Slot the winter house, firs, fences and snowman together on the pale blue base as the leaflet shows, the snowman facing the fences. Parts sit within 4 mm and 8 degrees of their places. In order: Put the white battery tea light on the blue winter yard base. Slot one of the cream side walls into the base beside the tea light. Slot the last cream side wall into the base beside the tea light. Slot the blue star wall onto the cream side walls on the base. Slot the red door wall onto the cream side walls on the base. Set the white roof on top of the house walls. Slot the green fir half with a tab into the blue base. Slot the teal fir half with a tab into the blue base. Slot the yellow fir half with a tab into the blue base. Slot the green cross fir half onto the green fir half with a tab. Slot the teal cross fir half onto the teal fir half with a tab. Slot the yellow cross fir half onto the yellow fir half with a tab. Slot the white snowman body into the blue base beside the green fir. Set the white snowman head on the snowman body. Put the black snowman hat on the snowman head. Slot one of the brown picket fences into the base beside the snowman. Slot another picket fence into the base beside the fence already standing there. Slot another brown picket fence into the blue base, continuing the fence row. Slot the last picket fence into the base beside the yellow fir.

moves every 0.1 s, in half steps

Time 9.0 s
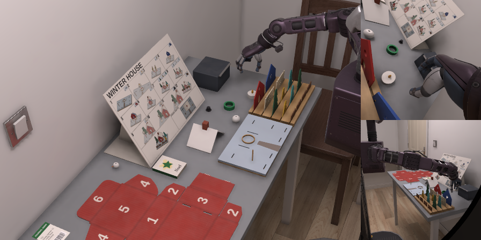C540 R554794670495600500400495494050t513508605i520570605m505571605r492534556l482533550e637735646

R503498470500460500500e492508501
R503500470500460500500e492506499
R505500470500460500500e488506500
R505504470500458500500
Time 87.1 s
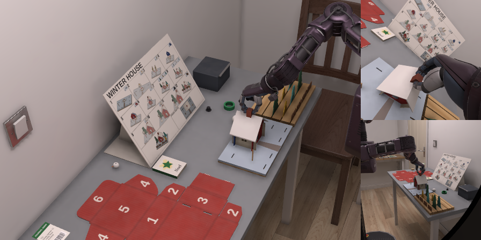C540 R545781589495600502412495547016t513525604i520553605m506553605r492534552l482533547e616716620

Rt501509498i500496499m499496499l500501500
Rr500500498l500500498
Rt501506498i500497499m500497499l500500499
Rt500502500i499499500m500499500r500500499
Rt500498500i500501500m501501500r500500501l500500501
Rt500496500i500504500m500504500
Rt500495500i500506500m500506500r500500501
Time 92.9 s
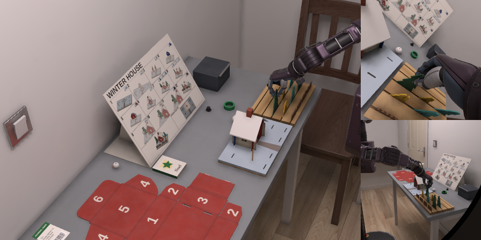C540 R574793628494600503413493548004t512532605i520549606m505549606r492534555l482533550e659728631

Rt500506500i500494500m500494500
Ri500494500m500494500
Rt501505498i499498499m500498499
R500498498t501510496i498497498m499498497r500500499l500500498
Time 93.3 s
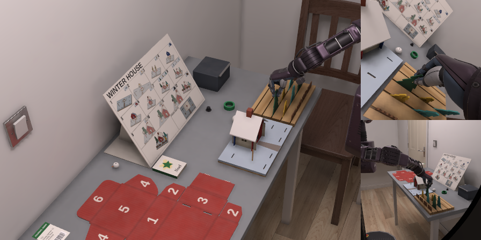C540 R574793628494600503413493548000t512533605i520545606m506546606r492534555l482533550e659728630

R498494498t502514494i498495497m499496496r500500497
R498484498t502515494i499496497l501500498
R498474498r500500498l501500498e502480498
R500472498t502513495r500500498
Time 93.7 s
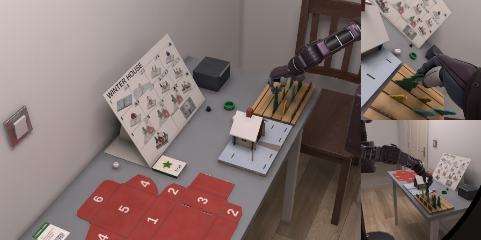C540 R574790628494600503413493548000t512535604i520546606m505546605r492534552l483533548e659726630

R500476498r500500498l500500498
R500484498
Rt502511496r500500498l500500498
R498496498
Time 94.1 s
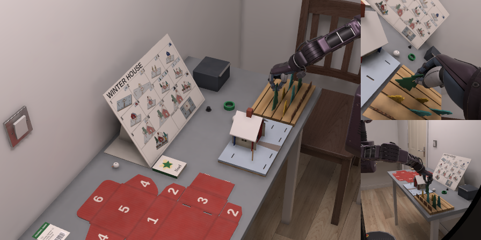C540 R574787628494600503413493548000t512535604i520546605m505546605r492534550l482533545e660724630

Ri499494498r499500498l500500498
hold
hold
R500492498m500495498r500501499l500501499
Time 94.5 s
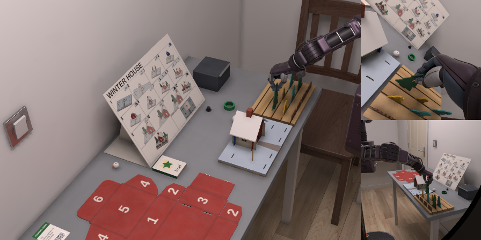C540 R574787628494600503412493548000t512535604i520546605m505546605r491534549l482533544e660724630

R501482496
R501462496
R498446498
R497426495
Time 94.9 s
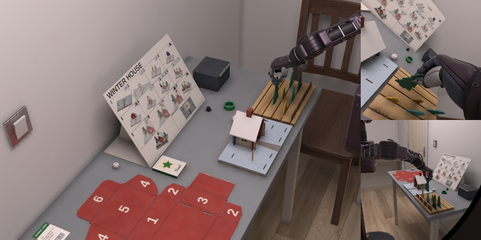C540 R574779628494600503413493548000t512535604i520546605m505546605r492535548l482534543e661721630

R493412491t501511496r500501499l500501499e506450489
R485408477502500500500
R474412463
R460424445502500498500
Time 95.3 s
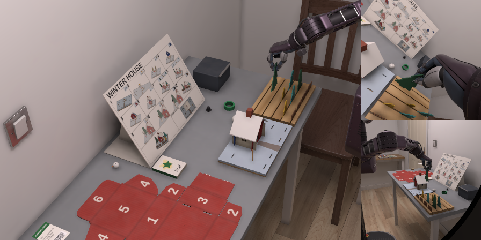C540 R570761623493600504413492548000t512535604i520546605m505546605r492535547l482535542e659711627

R449440431502500498500
R438456419502500498500e418450480
R433470412502500498500e409454475
R432482408e406462470
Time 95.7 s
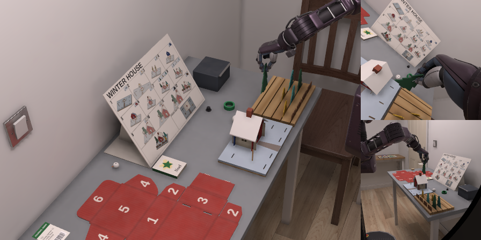C540 R558752607495600506413493548000t512535604i520546605m505546605r492535547l482535542e643701624

R434490408502500500500e403472464
R434494408504500501500e402476457
R432498408e403482452
R432508408e404490446
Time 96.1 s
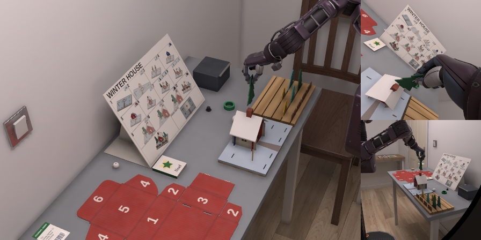C540 R544752589495600508413492548000t512535604i520546605m505546605r492535547l482535542e623696615

R434518408502498500500
R441534417
R447550426502500500500
R458568445502500500500
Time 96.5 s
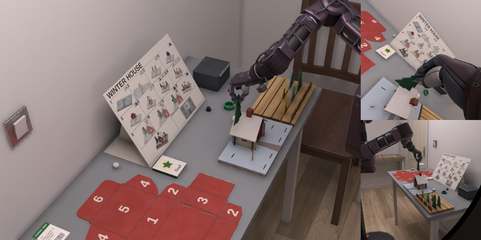C540 R532760573496600509412492548000t512535604i520546605m505546605r492535547l482535542e605698604

R472582461e444544469
R485596477e458550483
R496598489e466560494
R501588496e476576508
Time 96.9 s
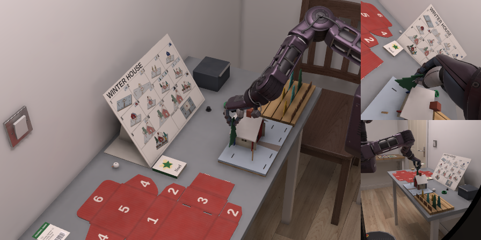C540 R529779569495599509412492547000t512535604i520546605m505546605r492535547l482535542e595708600

R500572498e486572512
R502550500e492554509
R502530498502500500500e495538505
R500514498
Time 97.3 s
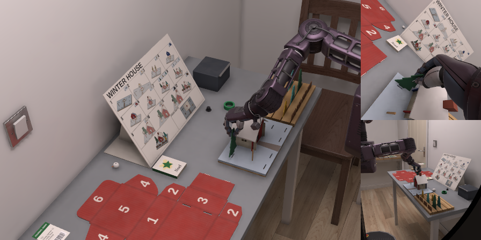C540 R529788569495599510412491547000t512535604i520546605m505546605r492535547l482535542e593720602

hold
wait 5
R502502498500502500500
R502506498500504500500
R502508498
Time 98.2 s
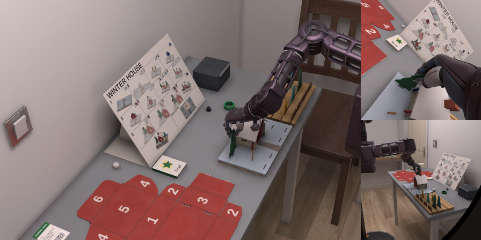C540 R529789569495599510413491548000t512535604i520546605m505546605r492535547l482535542e593722602

R500508498e500516502
R500506498i498493497r500501500e501516504
R500506498
R500504498
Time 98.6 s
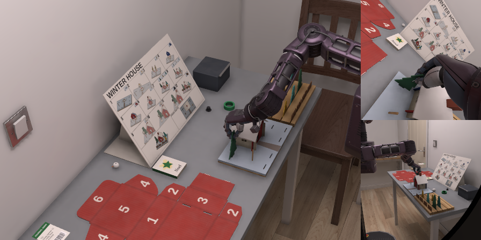C540 R529790569496599510413491549000t512535604i520546605m505546605r492536547l482535542e593724602

R500504498
R500504498
R500506498
R500508498
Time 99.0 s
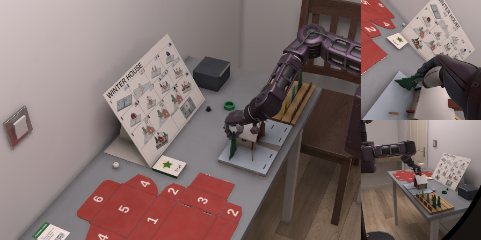C540 R529792569496599510413491549000t512535604i519546605m505546605r492536547l482535542e593725602

R500508498
R502506498
hold
hold
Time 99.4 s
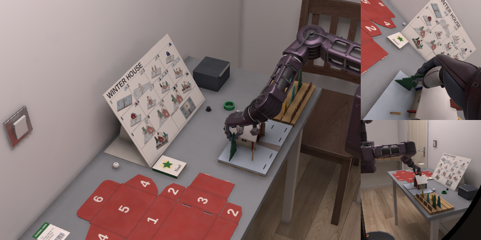C540 R530793569495599510413491549000t512535604i519546605m505546605r492536547l482535542e593726602

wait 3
Rt501506498i500497499m500498499
Rt499500500i500499500m500499500
Rt500498500i500502500m500502500
Rt500496500i500504500m500504500
Rt500493500i500507500m500507500r500500501l500500501
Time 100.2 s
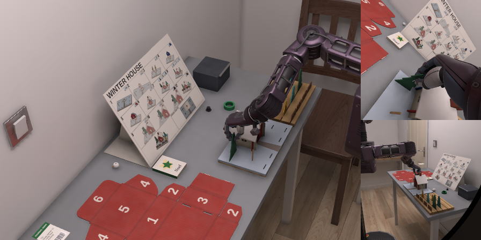C540 R530793569496599510413491549005t512532605i520549605m505549605r492536547l482535542e593726602

Rt501493500m500505500r500500503l501498504
Ri500503500m500502500r500499503l500499503
Rt501498500r500498505l500499505
R500496498r500499503l500499503
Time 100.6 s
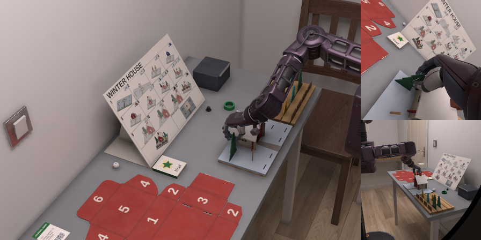C540 R530793569496599510413491549014t513526605i520553605m505553605r492535552l482534547e593726602

R500490498r500500503l501499503
R500478498r500500502
R500464500l500500501e504466499
R505450505r500500501l500500501e509442497
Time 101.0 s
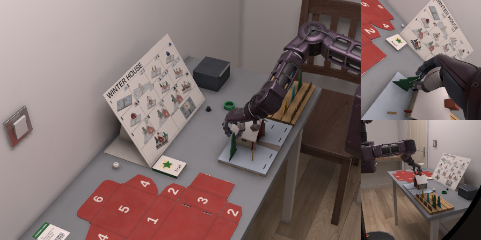C540 R530788570495599510413491549015t513526605i520553605m505553605r492535554l482533549e593723602

R512438514r500500501e520430503
R523434532e537422512
R536438553r500499501e556430529
R549452571e573450549
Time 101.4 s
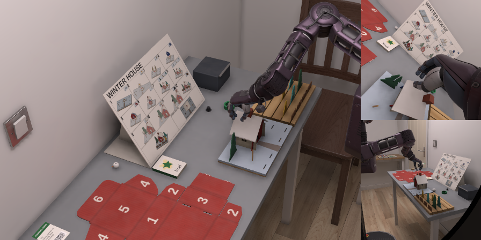C540 R535775578495599510413491549015t513526605i520553605m505553605r492534555l482533550e600708605

R557468582498500500500e585474561
R562482591
R564492594498500500500
R564498592498500500500
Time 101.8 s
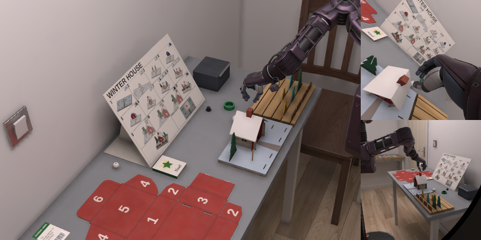C540 R548772596495600508413492549015t513526605i520553605m505553605r492534556l482533550e619705618

R562502591498500500500
R562502591498500500500
R564502592
R564502592498500500500e602514521
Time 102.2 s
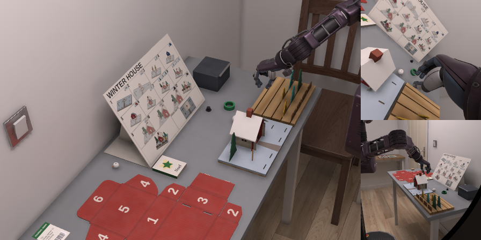C540 R561773615495600507413492549015t513526605i520553605m505553605r492534556l482533550e640709626

R562502591e595510512
R562502591498498500500
R562502593
R564502594e583536501
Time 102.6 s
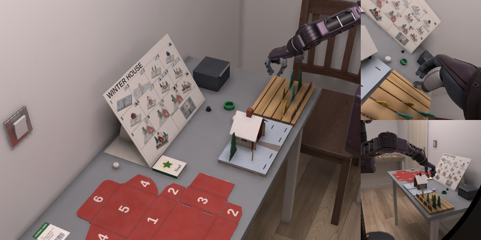C540 R574773635494600505413493548015t513526605i520553605m505553605r492534556l482533550e659712628

R564504594500500502500e573536498
R562508591498500502500e564530494
R560512589e550530494
R559522587e541532495
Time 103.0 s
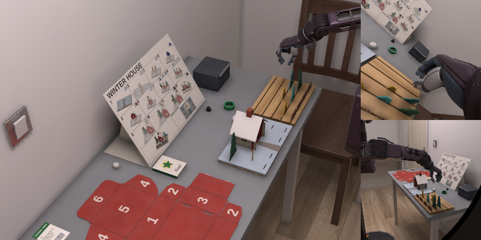C540 R586775654493600503413493548015t513526605i520553605m505553605r492534556l482533550e673719627

R554534578e529530497
R541546559e512524500
R524554536
R512550516500500500500
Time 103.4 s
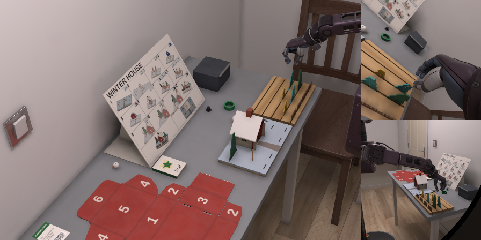C540 R594785665494600503413493548015t513526605i520553605m505553605r492534556l482533550e676724627

R503538505e497526504
R500522498
R501510496
hold
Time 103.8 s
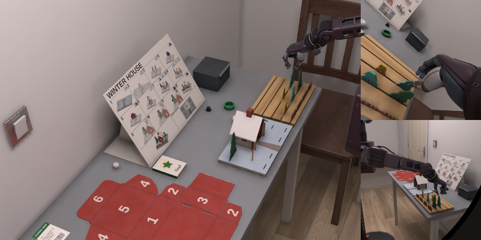C540 R594789665493600503413493548015t513526605i520553605m505553605r492534556l482533550e676727627

hold
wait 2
R503504496
R505512495
R505522493
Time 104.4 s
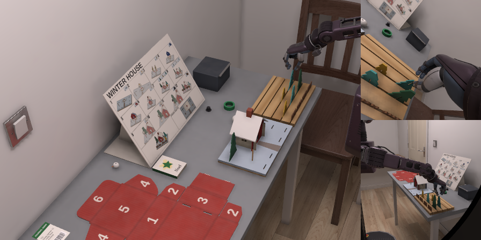C540 R595790665494600503413493548015t513526605i520553605m505553605r492534556l482533550e676728627

R503526494
R501522496
R498514498
R498508498
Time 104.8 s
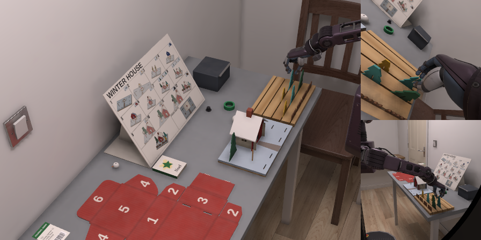C540 R595795664493600503413493548015t513526605i520553605m505553605r492534556l482533550e676729627

hold
hold
R500498498t500505500i500495500m500495500
hold
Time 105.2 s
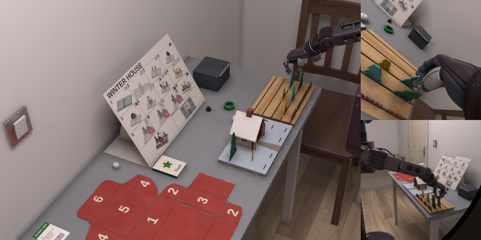C540 R595795664493600503413493548010t513528605i520551606m505550605r492534556l482533550e676729627

Rt500505500i500495500m500495500
Rt500505500i500494500m500495500
Rt500505500i500494500m500495500
Rt500505500m500495500
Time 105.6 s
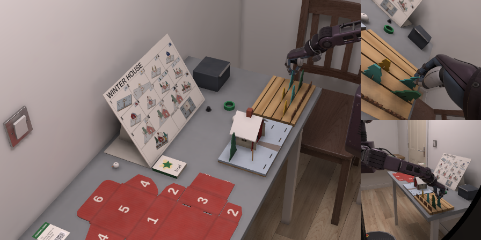C540 R595795664493600503413493548000t513532605i520545606m506545606r492534556l482533550e676729627

Rt500504498i499498499m500499499
Rt501509496i499497498m499498498r500500498l500500499
Rt501514494i498495497m499496496l501500498
Rt501512495r500500497
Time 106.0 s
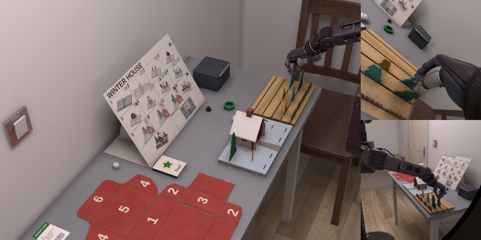C540 R595795664493600503413493548000t512534604i520545605m505545605r492534554l482533549e676729627

Ri499494498m500494498l501500498
Rt502511496i499493498r500500498l500500498
Rr500500498l500500498
R500494498
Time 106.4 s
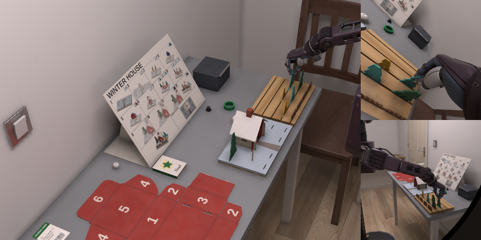C540 R595795664494600503413493548000t513533604i520544606m506544605r492534551l482533546e676729627

R500488498m499495497r500500498l500500498
R499478496
R499472496r500500498l500501498
R498472498
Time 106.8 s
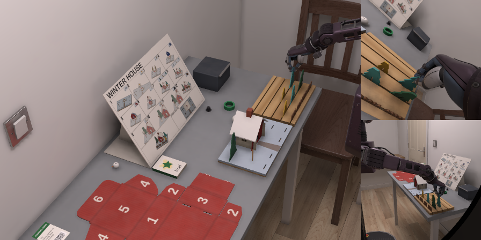C540 R595791664494600503413493548000t513533604i520544606m505544605r492533549l482533544e677728627

R498478498
R500488498r499501499l500501499
hold
hold
hold
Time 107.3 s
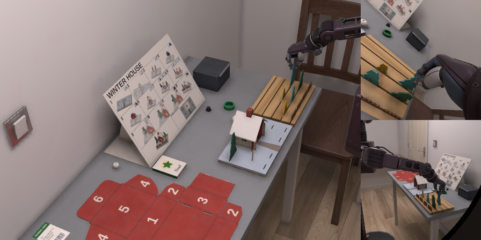C540 R595789664493600503413493548000t513533604i520544606m505544605r491534548l482535543e677728627

R499490496r500501499l500501500
R497480495
R492466489
R483456479
